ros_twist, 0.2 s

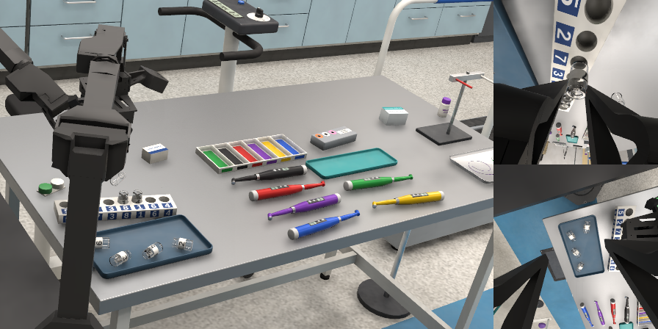R 266 -110 257, 0 -1 -100, 0 100 -1, 66. L 340 46 74, 43 -9 -90, 20 98 0, 21. Camera -308 -1222 930, 56 68 -47, 82 -55 17

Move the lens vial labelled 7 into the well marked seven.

right_twist: {linear: {x: 0.000, y: 0.000, z: 0.000}, angular: {x: 0.00, y: 0.00, z: 0.00}}
right_gripper: {position: 0.066}
left_twist: {linear: {x: -0.003, y: -0.003, z: -0.010}, angular: {x: 0.00, y: 0.00, z: -0.02}}
left_gripper: {position: 0.016}
